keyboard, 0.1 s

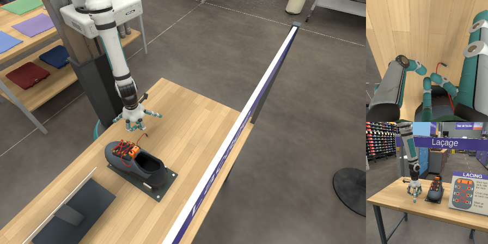R -219 803 588, 0 100 0, 12 0 -99, 14, tips 0 -15 132, 113 -37 129, 9 12 133, -8 12 132, -110 -36 132. Base. Camera 849, 0 80 61, 100 0 0

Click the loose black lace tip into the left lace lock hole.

> d4 r3 w3 q4
